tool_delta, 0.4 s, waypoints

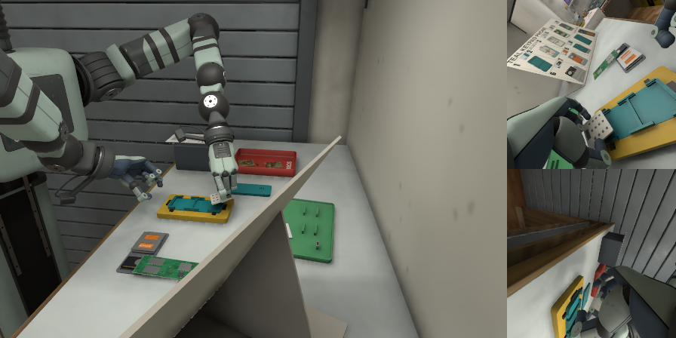R -204 332 615, 76 64 -11, 14 1 99, 28, tips 13 11 90, 13 67 92, 5 37 62, -8 34 55. L -65 341 609, 7 100 -4, -23 5 97, 24, tips 13 -15 90, 14 -64 91, 5 -38 53, -9 -36 47. Base. Camera 376, 0 41 91, 100 -1 0

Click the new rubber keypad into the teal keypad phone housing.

R500500500500500500501t500500500i500500500m500500500r500500500 L558517497497506532485t500496499i501505499m500500500r500500500 B500500500
